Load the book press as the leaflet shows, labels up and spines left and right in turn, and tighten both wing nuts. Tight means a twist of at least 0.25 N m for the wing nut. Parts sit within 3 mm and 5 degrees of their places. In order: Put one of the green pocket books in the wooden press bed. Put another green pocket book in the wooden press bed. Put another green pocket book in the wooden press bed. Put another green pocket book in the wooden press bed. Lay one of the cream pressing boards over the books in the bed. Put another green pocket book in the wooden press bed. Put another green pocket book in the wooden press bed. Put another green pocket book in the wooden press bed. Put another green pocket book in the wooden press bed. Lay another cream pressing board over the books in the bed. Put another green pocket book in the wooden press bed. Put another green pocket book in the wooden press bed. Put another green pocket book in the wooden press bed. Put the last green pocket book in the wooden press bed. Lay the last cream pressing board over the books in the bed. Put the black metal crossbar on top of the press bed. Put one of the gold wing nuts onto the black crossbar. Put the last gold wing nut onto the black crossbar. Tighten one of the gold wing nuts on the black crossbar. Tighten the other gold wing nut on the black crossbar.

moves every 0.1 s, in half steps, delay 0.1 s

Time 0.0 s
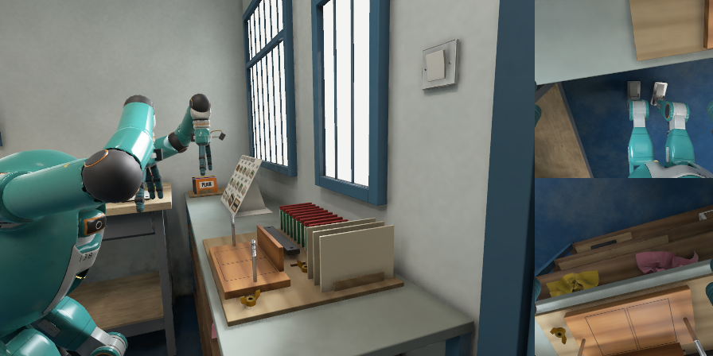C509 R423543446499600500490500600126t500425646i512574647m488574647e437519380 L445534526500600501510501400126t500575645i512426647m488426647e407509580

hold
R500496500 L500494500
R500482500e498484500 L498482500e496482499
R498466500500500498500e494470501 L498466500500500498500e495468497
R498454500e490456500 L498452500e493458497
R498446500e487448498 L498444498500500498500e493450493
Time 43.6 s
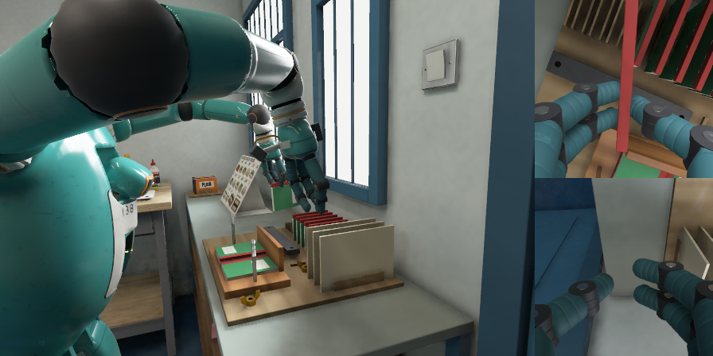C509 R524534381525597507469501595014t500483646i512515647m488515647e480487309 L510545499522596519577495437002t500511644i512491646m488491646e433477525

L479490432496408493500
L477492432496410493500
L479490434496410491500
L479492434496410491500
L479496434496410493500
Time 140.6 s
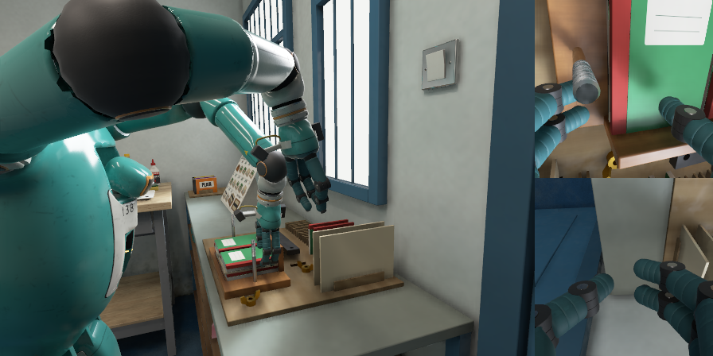C509 R525534382525596508469501595015t500483645i512516646m488516646e480488310 L499577435487595527473470592054t500536645i512465647m488465647e460479459

L489498526
L490498522
L492500514
hold
L499500502
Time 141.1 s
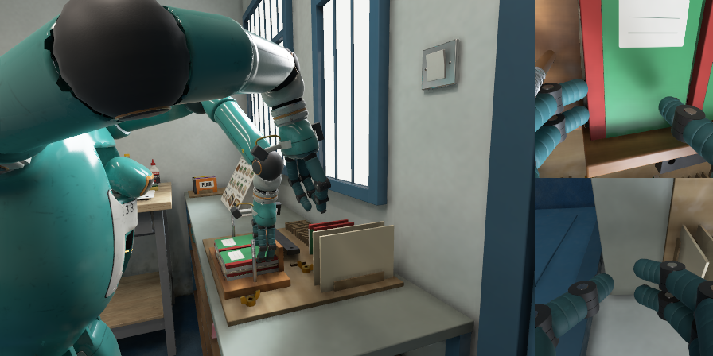C509 R525534382525596508469501595015t500483645i512516646m488516646e480488310 L497577440487595527472471592054t500536645i512465647m488465647e460476463

hold
L501492496
L505482491
L506462493500502500500
L503442503499510502500i500501500
L500422529499532504500t500495499i500504499m500504499
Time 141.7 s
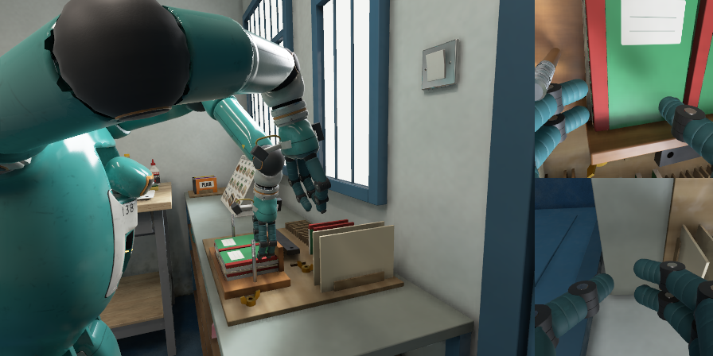C509 R525534382525596508469501595015t500483645i512516646m488516646e480488310 L498569439487595527476471592054t500536645i512465647m488465647e459472463

L498416553496556505500t500497500i500504500m500503500
L494420575496572507500t500494499i500505499m500505499
R501500504t500501500 L491428587495584509500t500486497i500511498m500511498
R508498517t500499500 L488434590497588512500t500496500i500504500m500504500
R518496534t500499500 L489434590497590512500t500493499i500506499m500505500e445454595
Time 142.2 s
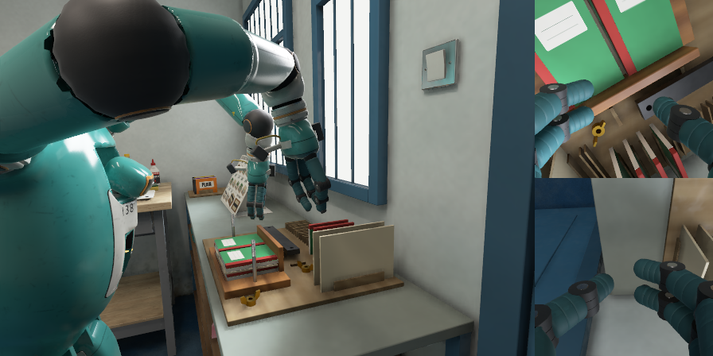C509 R525534382525596508469500595015t500484645i512516646m488515646e481488311 L496550457498596528534474590036t500526644i512473645m488473645e449454485

R528492556498500499500t500499500 L491434593497590512500t500502502i500501501m500500501
R537492577 L489438592497588510500t500497500i500503500m500503500
R547496594498500499500t500501500 L489448592499588510500t500488497i500510498m500510498
R552508604498500499500 L489466592503590511500t500497501i500504501m500503501
R552526604498500499500 L489486592506590510500m500503501
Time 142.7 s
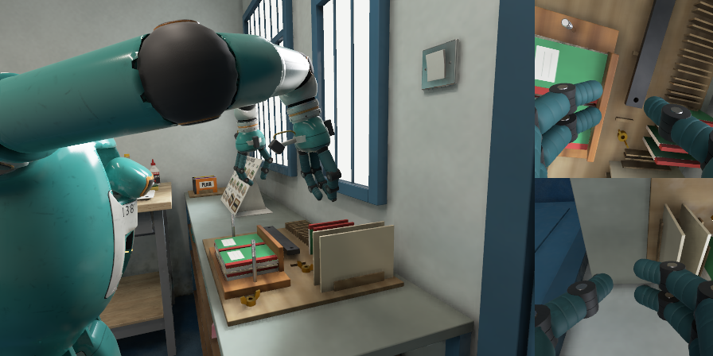C509 R535533402525597507469502595015t500483645i512516646m488516646e491489335 L493534482510597522593483533023t500519643i512479645m488479645e431450512

R549546601499500498500 L489498592508590508500t500498500i500502500m500502500e439518570
R547560594499500498500 L489510590510590507500t500500501i500501501m500502501e442520561
R543568585499500498500 L488516590511588505500t500494499i500505499m500504499e440526558
R536568572499500498500 L488518590511588505500t500501501i500501501m500501501e439532556
R530564558 L488520590511590505500t500495499i500504499m500504499e441532548
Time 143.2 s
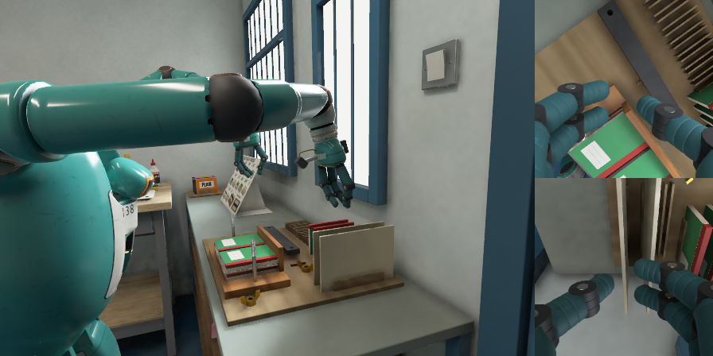C509 R548547428525597505469504595015t500484645i512516646m488516646e492497366 L491536506520597516587491451019t500517645i512482646m488481646e414457529

R518550534 L490518589511586505500t500489496i500509497m500509497
R507540512 L490518580511578505500t500499500i500501500m500501500
R504522501501500498500 L494512560510560503500t500497499i500503499m500503499
L495508540506540502500t500506503i500496502m500497502
L499504520504522501500
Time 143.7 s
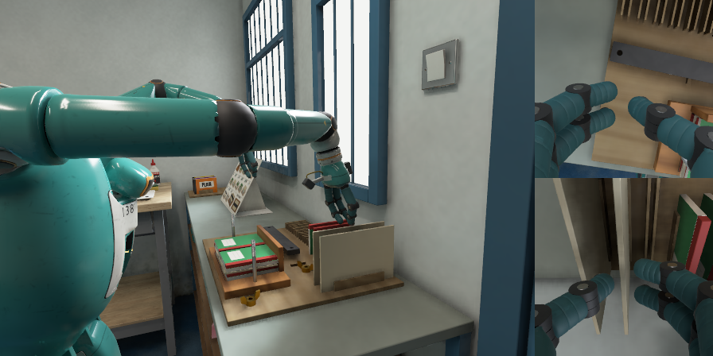C509 R552557434526596504469504595015t500484645i512516646m488516646e490501373 L488540527525596509536500407009t500513644i512487645m488486645e404464537

hold
hold
Lt500501500
hold
hold
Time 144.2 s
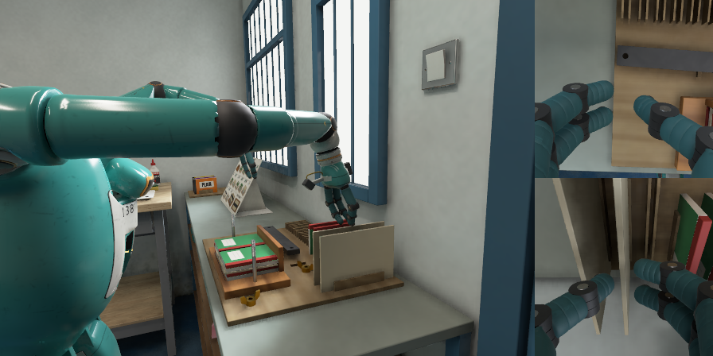C509 R552557434526596504469504595015t500484645i512516646m488516646e490501373 L488540528525596509530501405016t500517646i512484647m488484646e404464537

R502514499
R504528499500502500500
R502532501
R502524501t500504500i500497500m500497500
R501512498t500505500i500496500m500496500
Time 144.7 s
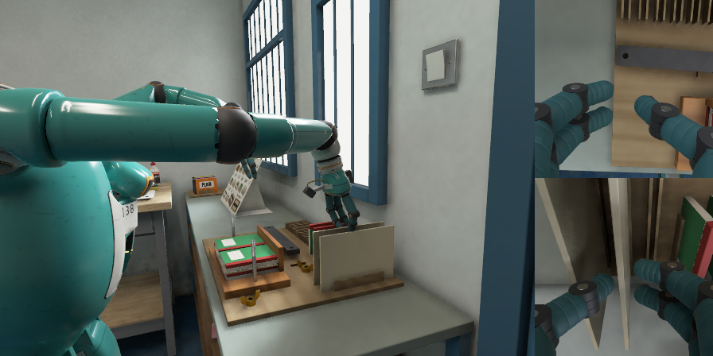C509 R552563434526596504470504595012t500485645i512515646m488515646e490504374 L488540528525596509530501405016t500517645i512484647m488484646e404464537

R500504500t500505500m500496500
Rt500505500i500496500m500496500
Rt500505500i500496500m500496500
Rt500505500i500496500m500496500
Rt500500499i500496500m500498500
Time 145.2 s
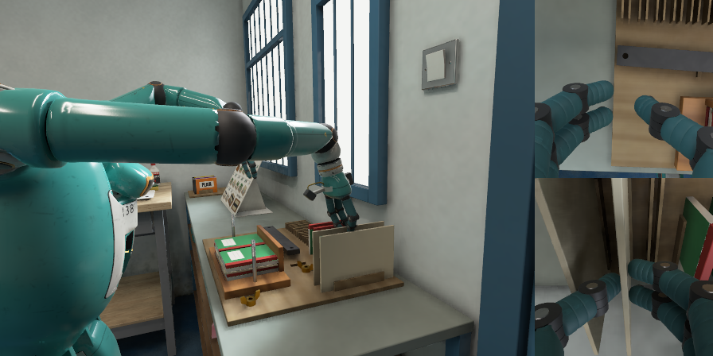C509 R552564434526596504470504595002t500491646i512510647m488510647e489504374 L488540528525596509530501405016t500517645i512484647m488484646e404464537

Rt500510495i500493497m500492497
Rt500521488i500485492m500484492
Rt500529481i500479488m500478488
Rt500528482
hold
R498496499501500502500t500527483
R497484497503500503500
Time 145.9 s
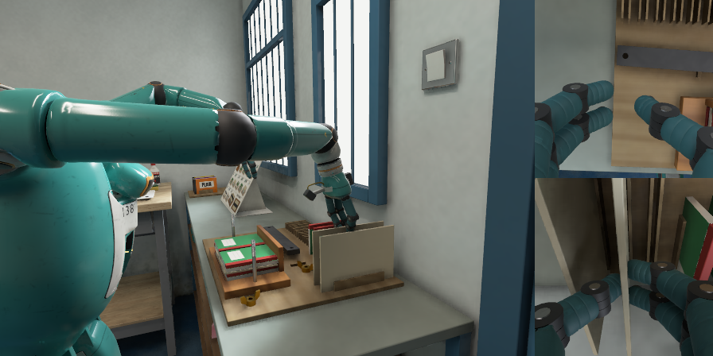C509 R552564434526596505469504595000t500493644i512509646m488509646e490504374 L488540528525596509530501405016t500517645i512484647m488484646e404464537

R495468496504500501500
R487456494504502501500e509472469
R475446493504500501500e510468463
R463430490e508464455
R449418488500494500500
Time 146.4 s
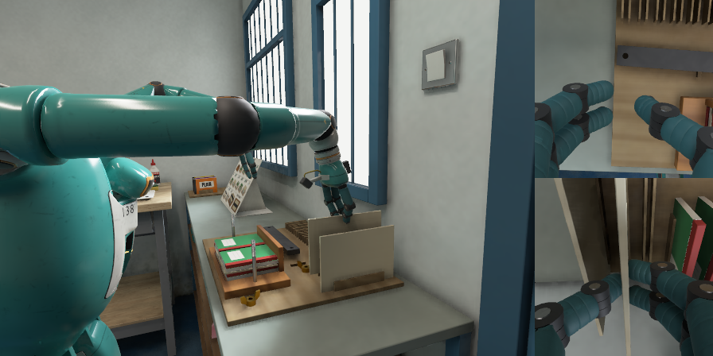C509 R548553433525597508470500595000t500493644i512509646m488509646e492497365 L488540528525596509530501405016t500517645i512484647m488484646e404464537

R431428502497474497500
R414444518491450493500
R402462533488430492500
R399474543488418490500
R396488546488412490500
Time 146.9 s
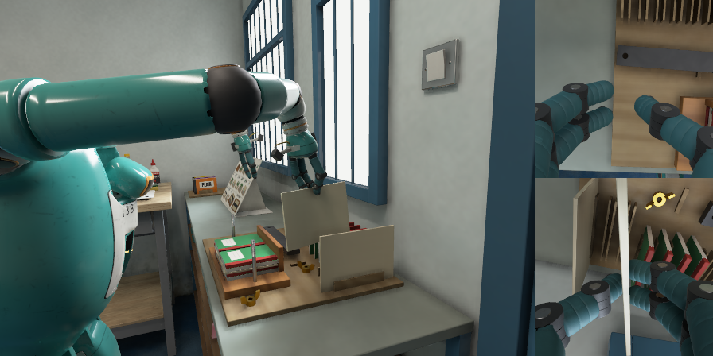C509 R526537437526596513433509574000t500493644i512509646m488509646e492490357 L488540528525596509530501405016t500517645i512484647m488484646e404464537

R398496545489412489500e498490506
R398506545494412486500
R399514543495412486500
R406520540497418487500
R417522537499426487500
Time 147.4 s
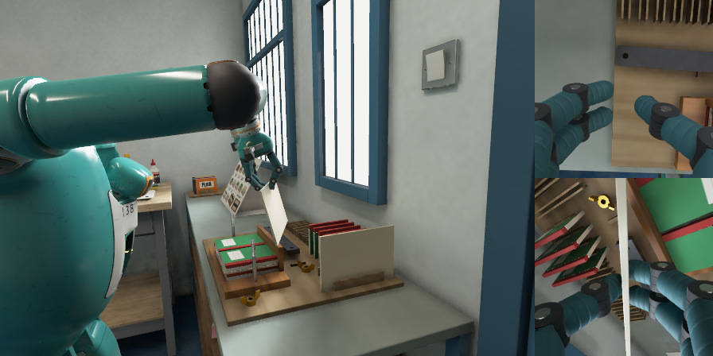C509 R498538449523594527403524500000t500493644i512509646m488509646e492491359 L488540528525596509530501405016t500517645i512484647m488484646e404464537

R441526525500450492500
R467526514501478496500
R488516505500494500500
hold
R500498500500500500500
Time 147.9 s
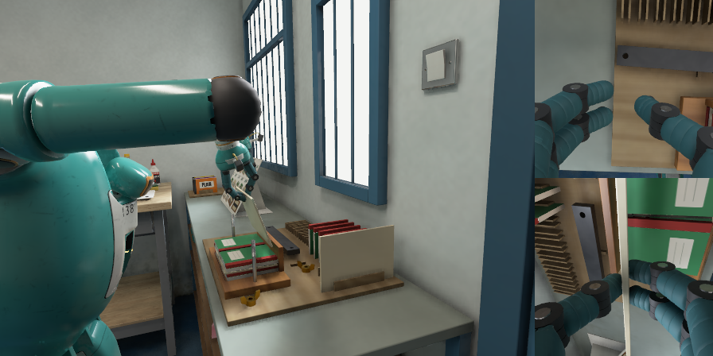C509 R487544454519592533409529470000t500493644i512509646m488509646e492494361 L488540528525596509530501405016t500517645i512484647m488484646e404464537

hold
hold
hold
R508514502501500502500
R515528504501498504500
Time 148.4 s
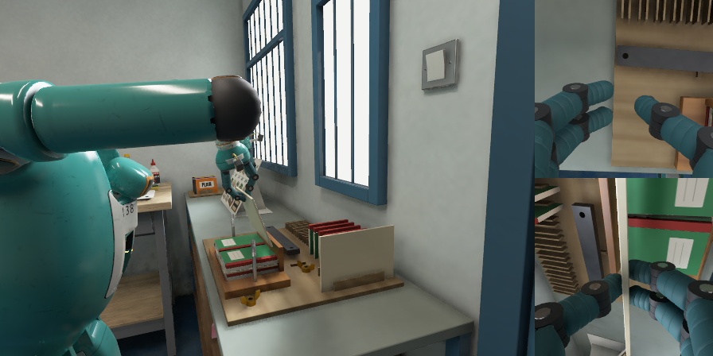C509 R487545454518592534409529470000t500493644i512509646m488509646e492495361 L488540528525596509530501405016t500517645i512484647m488484646e404464537

R515532504501498504500
R511526505499498504500t500520489i500484493m500483492
R505516504t500507497i500494498m500494498
Rt500499500i500501500m500501500
Rt500498500i500502500m500502500
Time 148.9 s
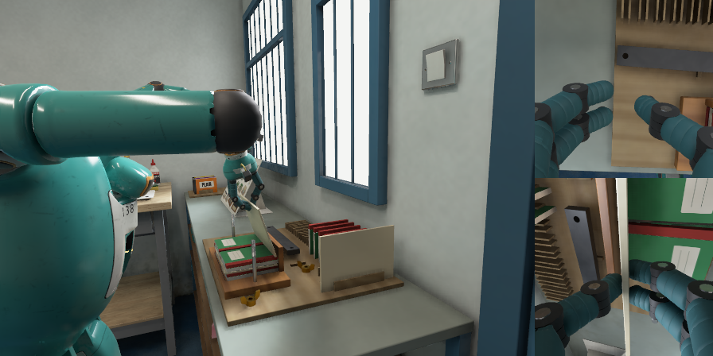C509 R489550455515593534409526469002t500491645i512510646m488510647e492499362 L488540528525596509530501405016t500517645i512484647m488484646e404464537

Rt500497500i500503500m500503500
Rt500496500i500504500m500504500
Rt500486500i500512500m500512500
hold
Ri500508500
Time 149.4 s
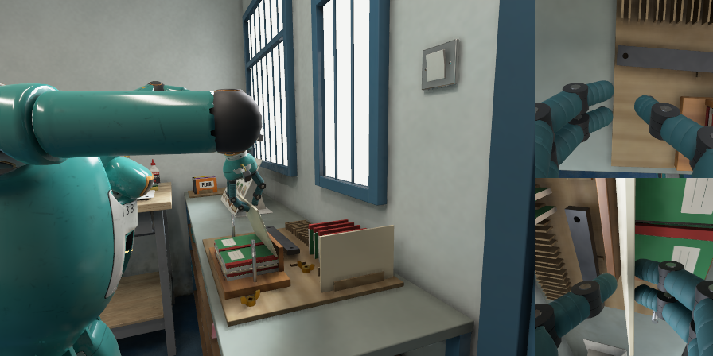C509 R490550455515593534409526469022t500480645i512520646m488520647e492499361 L488540528525596509530501405016t500517645i512484647m488484646e404464537

Rt500496500
R500502500t500496500i500504500m500504500
R498508499497502497500t500488500i500512500m500512500
R492516500491504495500t500488500i500512500m500512500
R480522499487504494500
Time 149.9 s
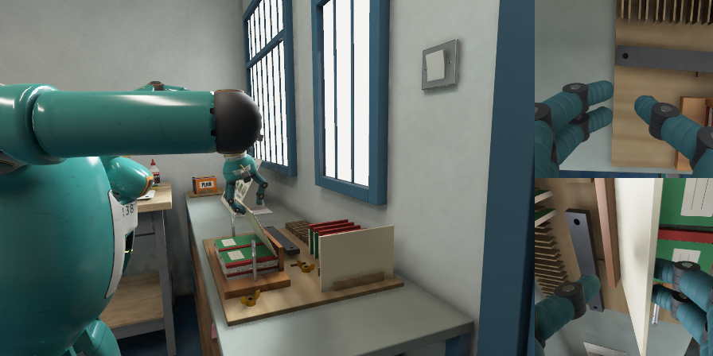C509 R489552455517594530409527469046t500468645i512531646m488531647e492499363 L488540528525596509530501405016t500517645i512484647m488484646e404464537

R471528494487506494500
R463536492487506494500i500502500
R459542491487504494500
R461546491488504492500
R463550492488506492500
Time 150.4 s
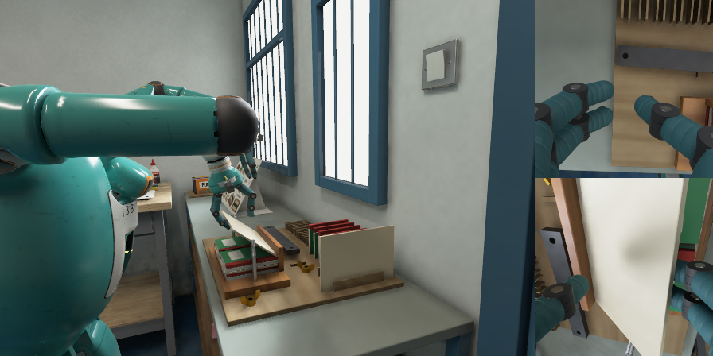C509 R478564452525595516409529470054t500464645i512535646m488536647e490501372 L488540528525596509530501405016t500517645i512484647m488484646e404464537

R469552493487506494500
R473550493489504495500
R477542494
R479532494498500499500
R475520491
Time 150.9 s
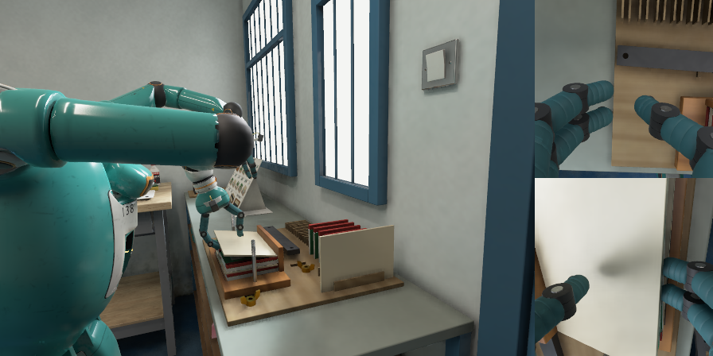C509 R472575450528596509409530471054t500464645i512536646m488536647e488507378 L488540528525596509530501405016t500517645i512484647m488484646e404464537

R474510491
R483504495
R494502498
hold
hold
R499470498500502500500
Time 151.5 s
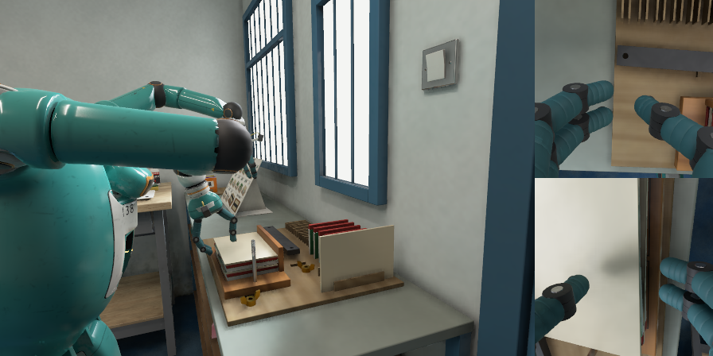C509 R468576449528596509409529471054t500464645i512536646m488536647e487508379 L488540528525596509530501405016t500517645i512484647m488484646e404464537

R502438492500506500500e508458494
R517416476503516503500t500506500i500496500m500495500e514446473
R535404458505528505500t500503500i500497500m500497500 L501500498
R553402438506540508500t500504500i500495500m500495500 L514498485
R562406426508546510500t500505499i500496499m500496499 L531496471498500499500
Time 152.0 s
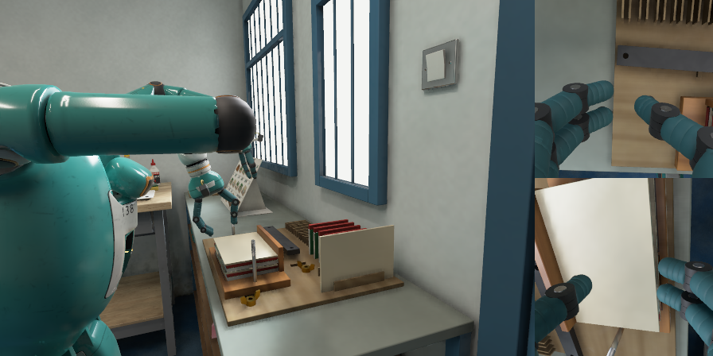C509 R475554440526596507404527491048t500467645i512533647m488533647e491495368 L489540527525596509530501405016t500517645i512484647m488484646e405464537

R567410423509550511500t500515497i500489498m500488498 L553494452
R569412424510552509500t500504500i500495500m500495500 L571492439e575490463
R572416420510552509500t500503501i500497501m500496501 L585492426e587490449
R573424415510556509500t500501502i500497501m500497501 L591496417499500498500e591498442
R580452406513562506500m500496500 L594512414e594512437
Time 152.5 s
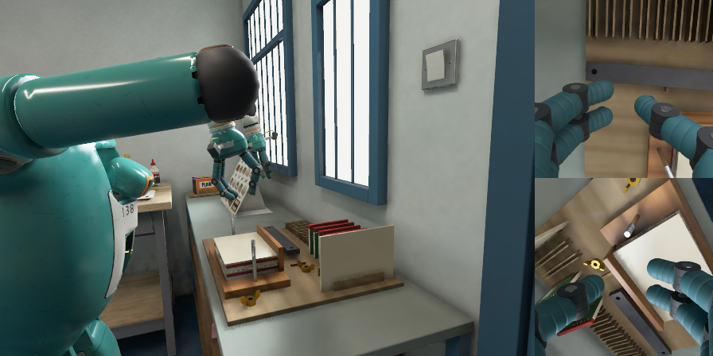C509 R492532420521598506408518535033t500475645i512526646m488525646e491485341 L507538512525596508530500405016t500517645i512484647m488484646e426462525

R585482401515564504500t500504500i500495500m500495500 L591528417499500498500e591526434
R587508397516566502500t500503500i500496500m500495500 L588548421499500498500e588542431
R584520399517566498500t500504500i500496500m500495500 L583558425e578550428
R578530407515560498500i500496500 L578574428499502498500e575564425
R568524419513552499500t500504499i500497499m500497499 L577574432
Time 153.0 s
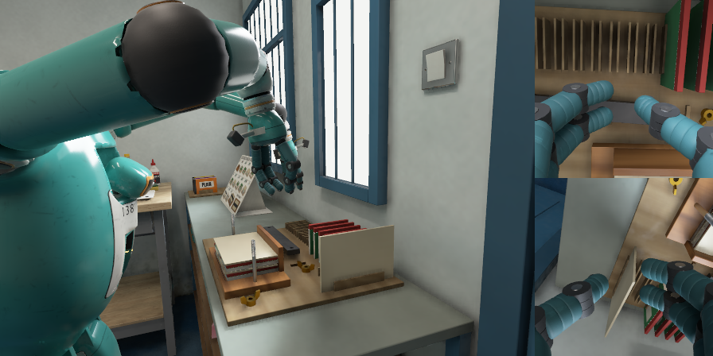C509 R515531393522597508446506584022t500480645i512520646m488518647e483487315 L531550490526596507530499405016t500517645i512484647m488484646e449475505

R550518439509538498500t500514495i500490497m500490497 L568570442499500498500
R532512461506526500500t500502500i500499500m500498500 L552564454
R516506481t500509497i500493498m500493498 L532554474
R504500495501504498500t500494503i500502502m500504502 L513540491
Rt500495502 L504522501
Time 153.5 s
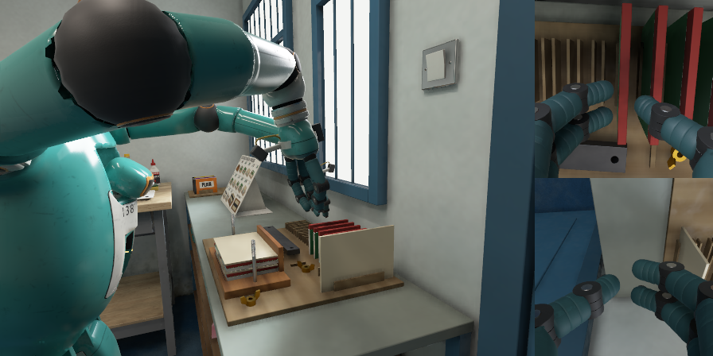C509 R525534381524597508470500595006t500489643i512513645m488512645e480489309 L545566477527596506529497404016t500517645i512484647m488484646e459492489

R499500502
L500500500
hold
hold
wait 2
L499512502498498499500
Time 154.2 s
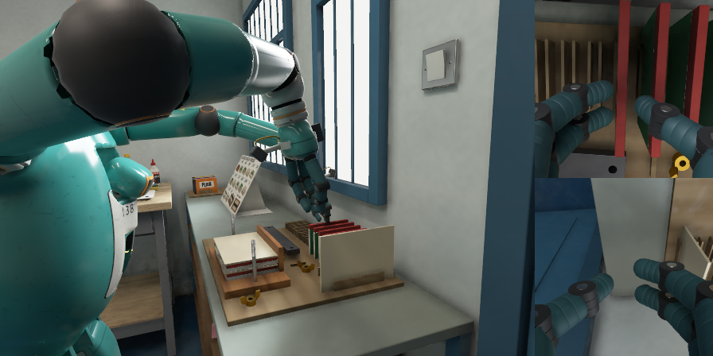C509 R525534381525597508470500595015t500483645i512516647m488516647e480489309 L545568477528596506529497404016t500517645i512484647m488484646e459492489

L499524504
L499528502
L502520501t500496500i500504500m500504500
L500512500t500495500i500505500m500505500
L500504500t500495500i500505500
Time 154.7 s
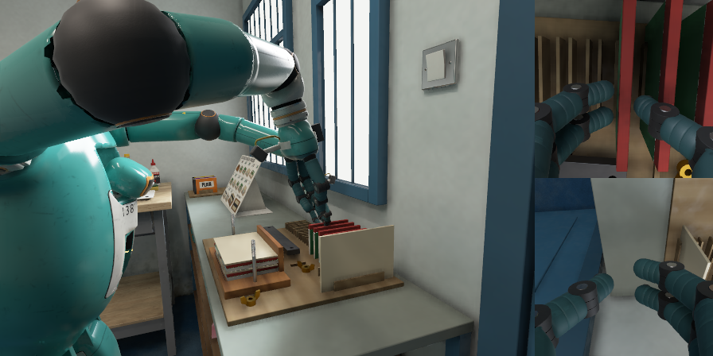C509 R525534381525597508470500595015t500483645i512516647m488516647e480489309 L545574478528596505530497405011t500514645i512486647m488486647e459496489

Lt500495500i500505500m500505500
Lt500497500i500505500m500505500
Lt500495498i500504499m500504499
Lt500484491i500512494m500512494
Lt500474484i500520489m500519489
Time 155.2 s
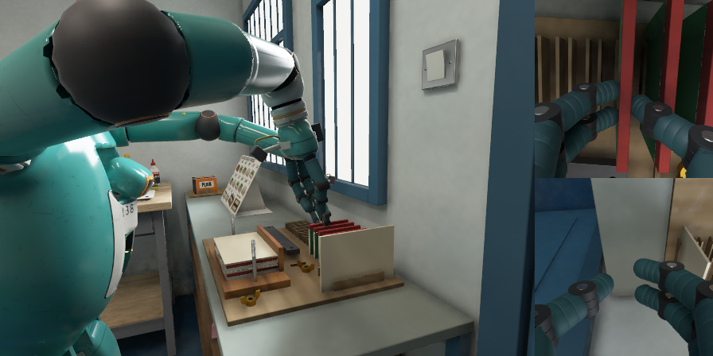C509 R525535381525597508470500595015t500483645i512516647m488516647e480489309 L545574478528596505530497405004t500511645i512490647m488490646e459496489

Lt500471482i500522488m500522488
Li500522488
L500496500
L497482497502500501500
L493466496504500501500
L485454494504500501500
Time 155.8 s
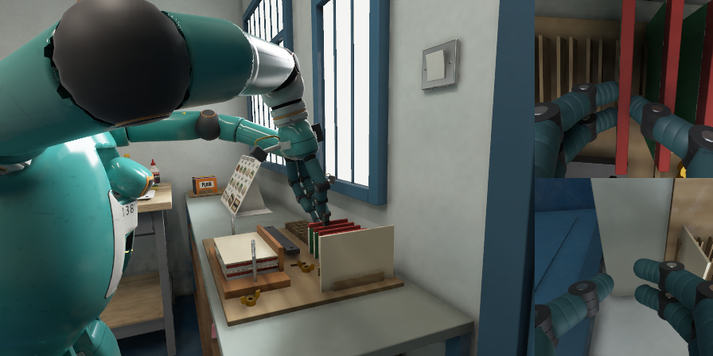C509 R525534381525597508470500595015t500483645i512516647m488516647e480489309 L545571478528596507530498405003t500510645i512490646m488490646e459493490

L475446491
L464430488502500501500
L450416484500500500500
L434418469496500499500e461408537
L420432453492500498500
